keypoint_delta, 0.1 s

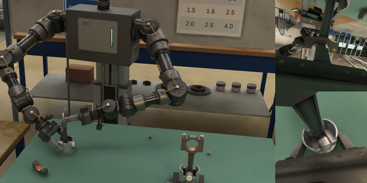R -305 936 1606, 78 57 -25, -31 0 -95, 80. L -295 808 1606, -96 28 -3, 3 -1 -100, 0. Camera 969, 1 38 93, 100 -4 0

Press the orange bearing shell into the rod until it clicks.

R500500500496500487505501513 L500508501503504494502504503
